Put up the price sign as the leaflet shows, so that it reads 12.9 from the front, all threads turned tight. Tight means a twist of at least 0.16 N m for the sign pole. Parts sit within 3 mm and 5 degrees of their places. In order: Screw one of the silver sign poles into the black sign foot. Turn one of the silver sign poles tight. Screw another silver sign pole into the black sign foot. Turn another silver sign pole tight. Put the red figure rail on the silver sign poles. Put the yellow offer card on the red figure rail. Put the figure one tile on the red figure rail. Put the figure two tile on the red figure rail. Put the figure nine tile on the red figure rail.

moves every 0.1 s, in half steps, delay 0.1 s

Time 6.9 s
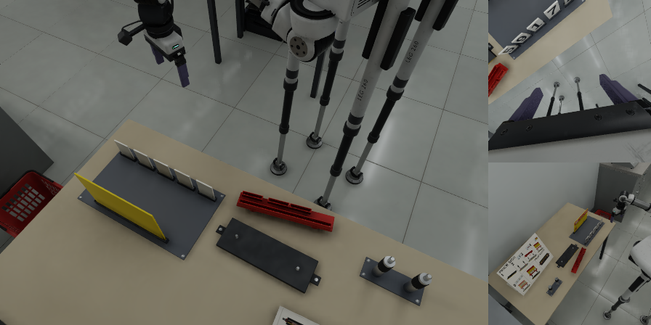C557 R450650418499600500434500575102e476618502

R573508435500496500460e484478460
R582508425500494500470e480472449
R587508422501494498500e479470440
R590510418499494498500e477470430
R592512419498494499500e466490417
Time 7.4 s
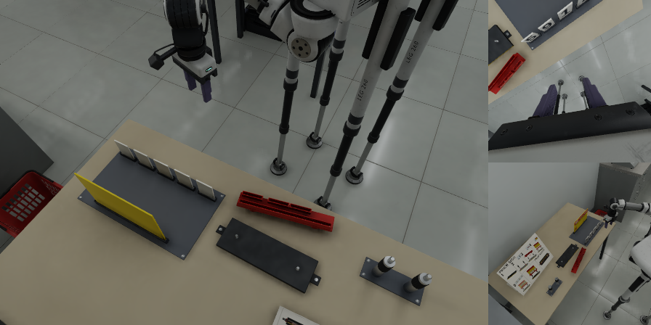C557 R471652399499600500430499572050e471611490

R592510419500494500500e460502402
R591512417500494500500e459512390
R591512417498494499500e469510382
R592512419499492498500e482502381
R590512418e488512373
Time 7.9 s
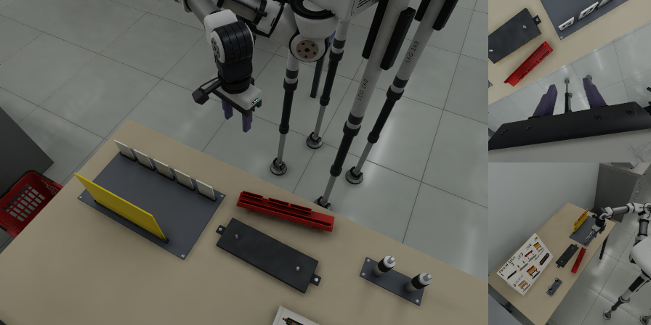C557 R495656377499600500426499568050e462611463

R591512417500494500500e499506371
R591514417500492500500e512506371
R590514418498494499500e518516370
R592514419498494499500e529514375
R590516418498494499500
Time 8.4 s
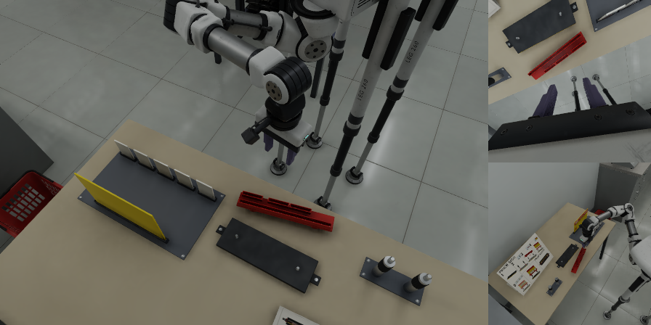C557 R520659355500600500423499563050e463613428

R590516418498494499500
R590518418498494499500
R590520418500494500500
R588522418500492500500
R588524418498492499500
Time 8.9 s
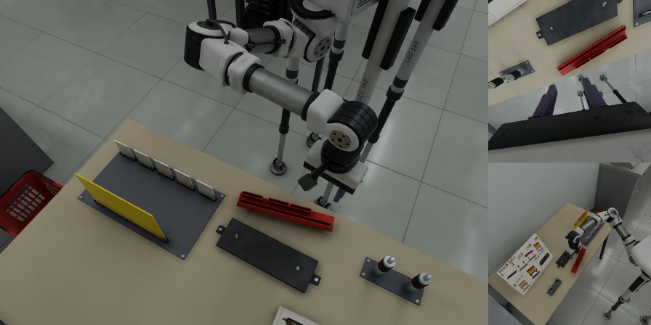C557 R544664333499600501419499559050e477613398

R588530420498494499500
R585538421498494499500
R580546424498494499500
R573552428498494499500
R565556437498494499500
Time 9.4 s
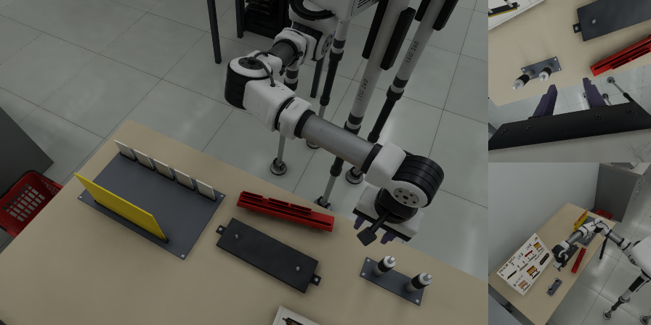C557 R568674313500600501416499554050e499619376

R550556451
R535552464498498499500
R518544478
R509534490
R501518496
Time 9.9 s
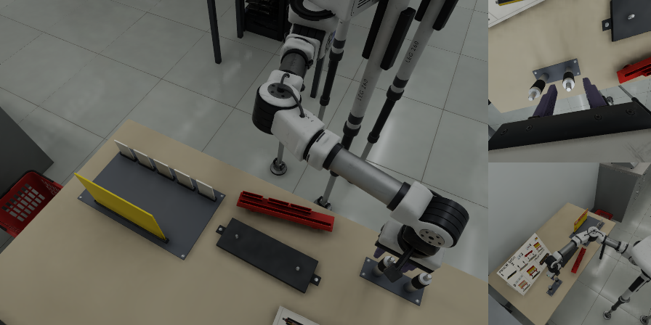C557 R578687303500600501414500552050e514628366

hold
hold
R500500500
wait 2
R501516502
R503532505
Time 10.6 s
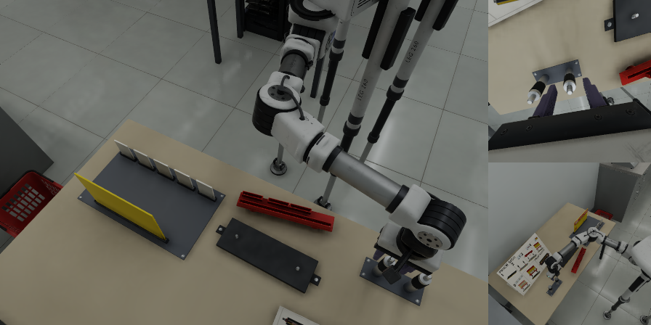C557 R579689303500600500414500552050e514629366

R505544505
R507548506498500499500
R507544506
R503530505
R501516502
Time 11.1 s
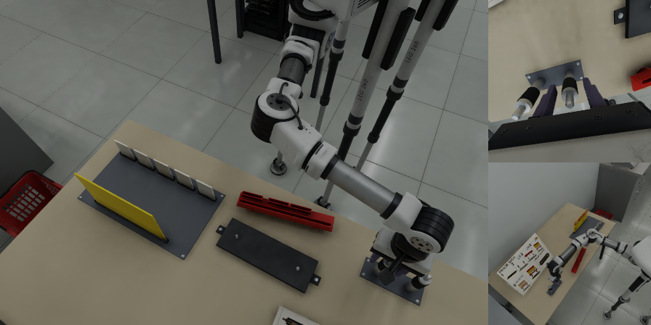C557 R580700304500600499414501552050e513634366

hold
hold
R500500500500498500464
hold
hold
hold
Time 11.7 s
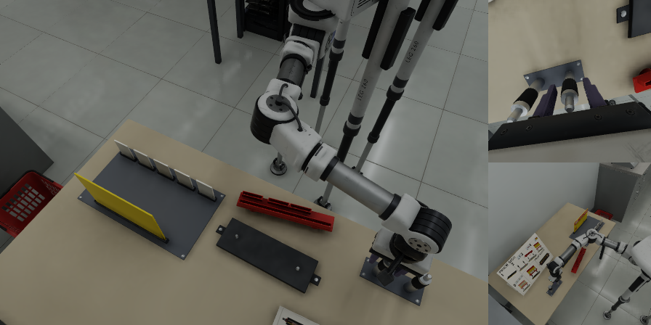C557 R580701304500600499414501551049e513635365

hold
hold
hold
hold
R500482500
R498464499500498500500
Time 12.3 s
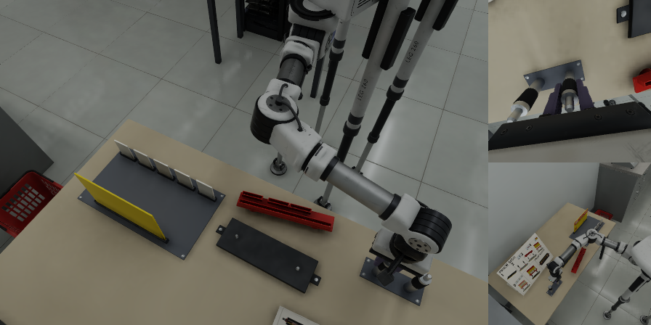C557 R580701304500600499414501551026e513635365

R494444500499496502500
R484434504500494500500
R453444514500494500500
R418464521500492500500
R396484526502492501500
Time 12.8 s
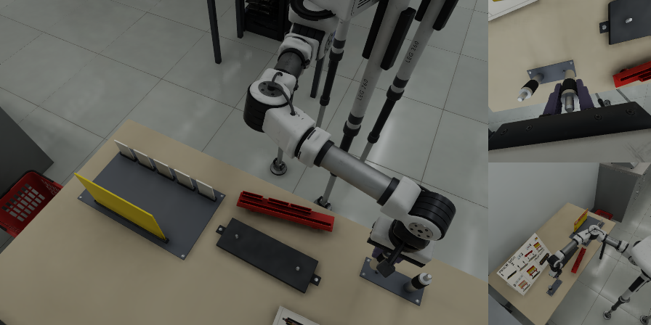C557 R573687306500600499412500547026e509628368

R389494528502492501500
R386500530500492500500e416490558
R384502531500492500500
R384502531502492501500
R386502532502492501500
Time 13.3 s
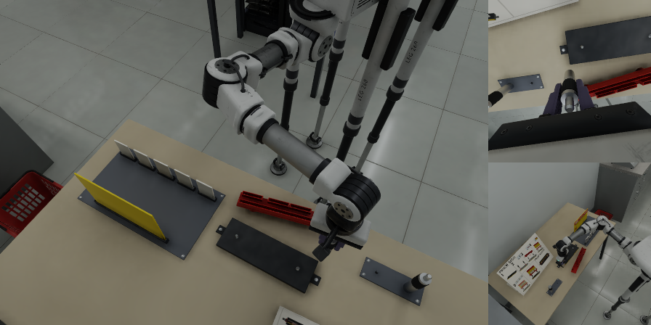C557 R543686314500600499408500540026e486626383

R386502532502492501500
R386502530500492500500
R386502530500492500500
R386502530500492500500
R393502529502492501500
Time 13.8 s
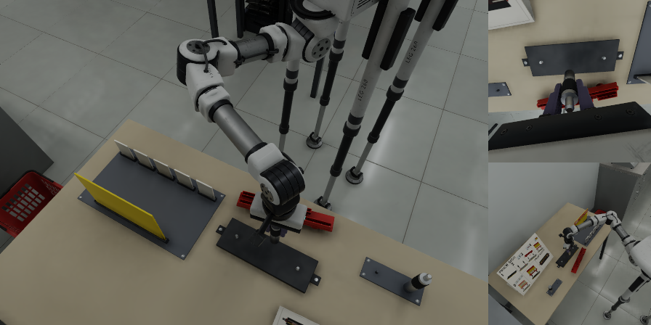C557 R512687322500600499406501533026e470627401

R404504526502494501500
R424514521500494500500
R444524514500494500500
R467530508
R487528503499498502500
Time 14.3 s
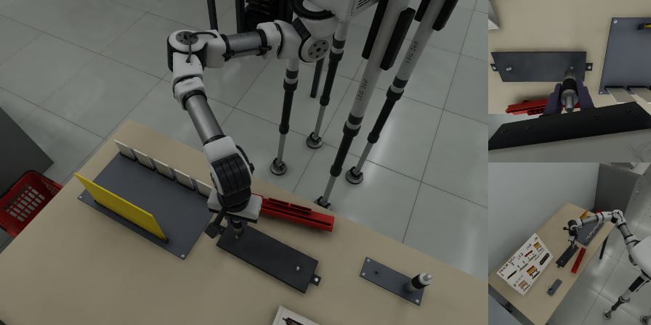C557 R491691328500600499404501527026e462630414

R498516501
hold
R500500500
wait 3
R501502498
R499506498
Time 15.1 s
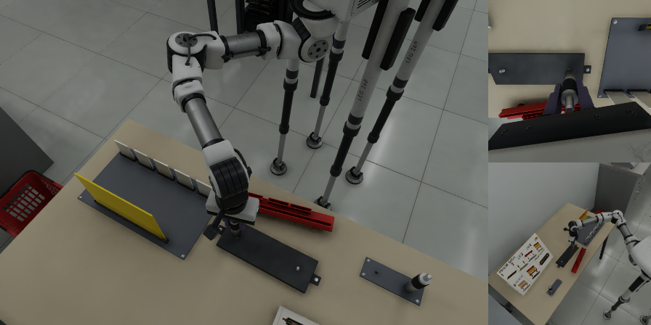C557 R490694328500600499404500526026e461632415

R499510498501500498500
R499510498
R501510498
R501510498
R500510500
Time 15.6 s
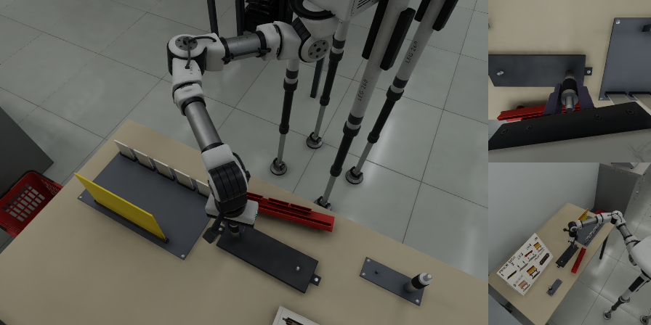C557 R490696327501600499404501526026e461634414

R500510500
R502510501
R500500500
hold
hold
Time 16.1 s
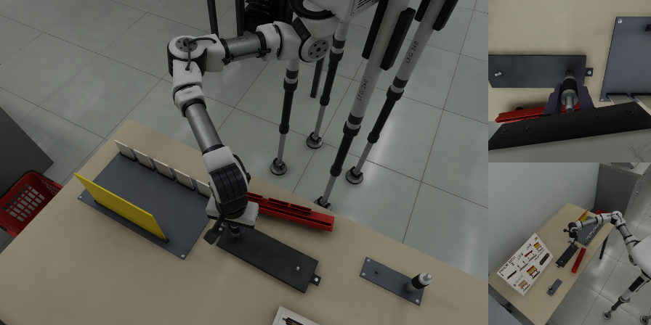C557 R490698327500600499404501526026e461634414

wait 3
R500500500500508500500
R500500500500546500500
R500500500500590500500
R500500500500610500500
R500500500500614500500
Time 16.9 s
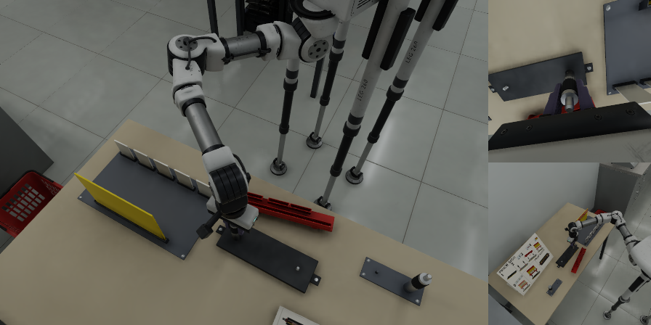C557 R490698327500600499418501557026e461633414

R500500500500614500500
R500500500502614501500
R500500500501616502500
R500500500501616502500
R499500502501614502500
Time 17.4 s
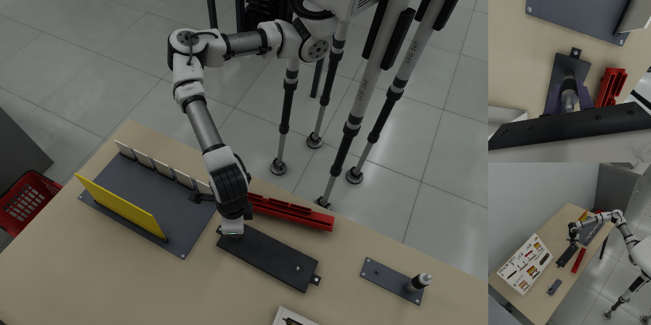C557 R490698327500600499509501600026e462629414

R499500502501614502500
R499500502501616502500
R499500502501616502500
R499500502501614502500
R499500502501610502500
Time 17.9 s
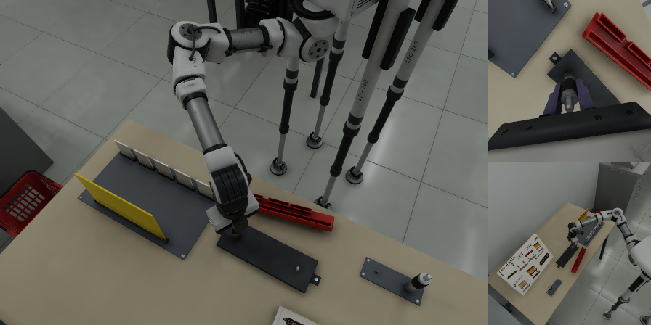C557 R490698327500600500592500540026e464624413

R499500502501584502500
R499500502501554502500
R499498502501540502500
R499498502501538502500
R499500502501538502500
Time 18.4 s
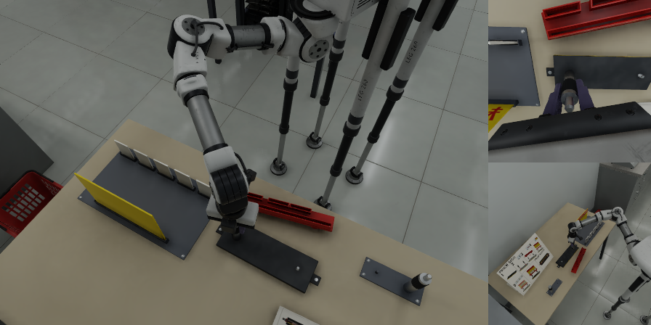C557 R490698327500600500596500472026e465620413

R499500502501544502500e496512499
R499500502501570502500
R499500502501596502500
R499500502501610502500e501502498
R499500502501614502500
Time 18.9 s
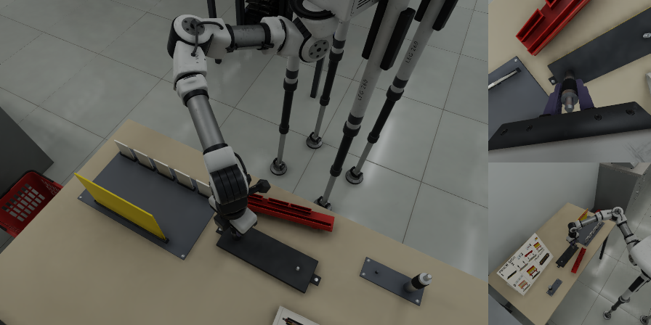C557 R490698327500600500565500424026e466619413

R499500502501616502500
R500500500502616501500e501502498
R500500500502614501500e496510499
R500500500502610501510
R500500500502584501509
